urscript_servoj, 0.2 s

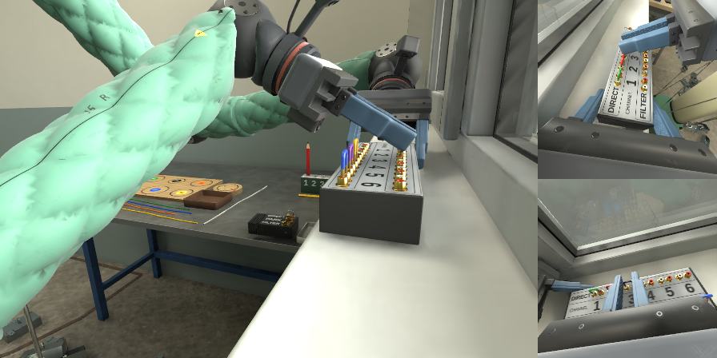R joints 19 -6 -57 108 -38 -92 -127, 650 222 318, 85 -10 -52, -11 -99 0, 16. L joints 10 43 -10 105 99 -89 108, 641 316 276, -9 -82 -57, -99 11 0, 75. Torso joints 920. Camera 614 -126 367, -28 92 -27, 96 28 -4
servoj([0.3395, -0.1049, -0.9886, 1.8795, -0.6711, -1.6112, -2.2180]) # right
rq_move(218) # right
servoj([0.1815, 0.7511, -0.1735, 1.8291, 1.7311, -1.5460, 1.8822]) # left
rq_move(81) # left
set_torso([0.920])

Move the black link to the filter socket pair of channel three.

servoj([0.3466, -0.1114, -0.9902, 1.8971, -0.6747, -1.6282, -2.2309]) # right
rq_move(255) # right
servoj([0.1796, 0.7492, -0.1787, 1.8257, 1.7227, -1.5447, 1.8776]) # left
rq_move(105) # left
